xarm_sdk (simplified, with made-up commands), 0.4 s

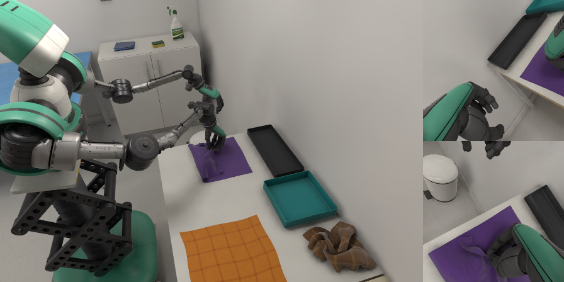R 573 59 28, -34 -16 -93, 84 40 -37, 0, tips 14 48 120, 21 54 125, 4 54 125, -13 50 122, -27 52 109. L 638 256 89, -1 0 -100, -94 34 1, 30, tips 15 -25 124, 21 -69 125, 4 -69 125, -12 -69 121, -28 -72 109. Base. Camera 403 -846 802, 15 77 -63, 97 -24 -5
right.set_servo_cartesian([572.7, 59.1, 27.8, -158.0, 0.0, 115.2])
right.set_gripper_position(0)
right.move_thumb(13.7, 48.3, 120.5)
right.move_index(20.6, 54.3, 125.2)
right.move_middle(4.1, 54.3, 124.7)
right.move_ring(-12.5, 49.7, 122.0)
right.move_little(-27.5, 51.9, 109.2)
left.set_servo_cartesian([637.7, 256.4, 88.9, 179.7, -0.1, -110.1])
left.set_gripper_position(262)
left.move_thumb(14.8, -24.5, 124.3)
left.move_index(21.0, -69.2, 125.3)
left.move_middle(3.9, -69.0, 125.1)
left.move_ring(-12.4, -69.4, 121.3)
left.move_little(-27.7, -71.9, 109.3)
base.move(0.0, 0.0, 0.0)

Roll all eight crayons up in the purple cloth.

right.set_servo_cartesian([574.2, 59.2, 25.0, -158.0, 0.0, 115.2])
right.move_thumb(18.4, 65.5, 111.7)
right.move_index(19.4, 38.6, 118.5)
right.move_middle(4.1, 47.2, 121.5)
right.move_ring(-12.5, 48.5, 122.0)
right.move_little(-27.5, 50.8, 109.2)
left.set_servo_cartesian([637.8, 256.8, 89.4, 179.7, -0.1, -110.1])
left.move_thumb(14.9, -24.6, 124.5)
left.move_index(21.1, -68.7, 125.2)
left.move_middle(3.9, -69.0, 125.0)
left.move_ring(-12.4, -69.3, 121.2)
left.move_little(-27.7, -71.5, 109.3)
base.move(0.0, 0.1, 0.0)
